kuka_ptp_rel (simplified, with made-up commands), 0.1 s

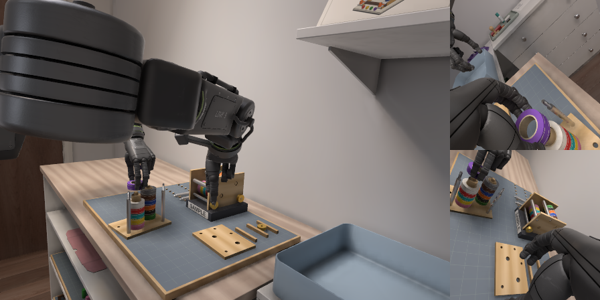R joints 93 92 -101 119 105 -50 -32, 411 -324 191, 0 0 -100, 62 79 0, 53, tips 13 6 104, 20 72 105, 5 72 105, -8 34 56, -18 32 50. L joints 76 27 -91 115 79 -51 -6, 366 -67 150, 0 -1 -100, 6 100 -1, 37, tips 12 -13 104, 20 -63 105, 5 -64 105, -9 -35 47, -18 -35 42. Torso joints 730. Base. Camera 19 -768 401, 67 71 -20, 73 -68 6

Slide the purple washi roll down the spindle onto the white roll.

R: GRIP(53.8)
L: PTP_REL {A1 -0.35, A2 -0.04, A3 -0.17, A4 -0.19, A5 -0.34, A6 0.19, A7 -0.13}
L: GRIP(22.6)
